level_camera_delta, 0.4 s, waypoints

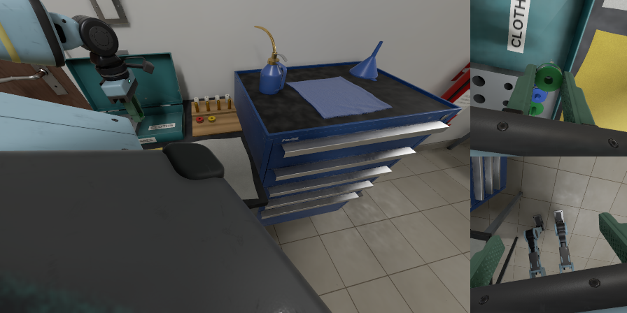R 368 48 40, 1 100 1, 58 0 -81, 110. L -317 296 439, 1 100 0, 19 0 -98, 29. Base. Head 54 49. Camera 394, 0 75 66, 100 0 0

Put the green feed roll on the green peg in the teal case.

R500500500 L393501480500500500496 B500500500
